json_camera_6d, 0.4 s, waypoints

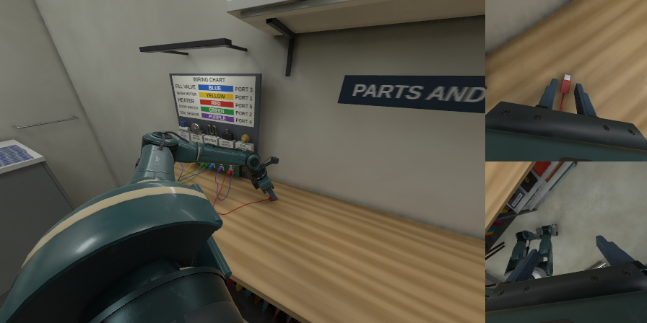R 405 306 -147, 0 88 48, 54 40 -74, 110. L 128 141 708, 48 71 51, 21 47 -86, 34. Base. Head 57 29. Camera 501, 0 -88 -48
{"right": {"position": [0.405, 0.306, -0.147], "rotation": [0.842, -0.260, 0.473, 0.540, 0.404, -0.738], "gripper": 0.110}, "left": {"position": [0.128, 0.141, 0.708], "rotation": [0.850, -0.521, -0.082, 0.208, 0.473, -0.856], "gripper": 0.034}, "base": [0.000, 0.000, 0.000], "head": [1.001, 0.501]}

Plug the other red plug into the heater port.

{"right": {"position": [0.405, 0.306, -0.147], "rotation": [0.842, -0.260, 0.473, 0.540, 0.404, -0.739], "gripper": 0.110}, "left": {"position": [0.128, 0.160, 0.718], "rotation": [0.850, -0.520, -0.081, 0.207, 0.473, -0.856], "gripper": 0.034}, "base": [0.000, 0.000, -0.001], "head": [0.989, 0.502]}
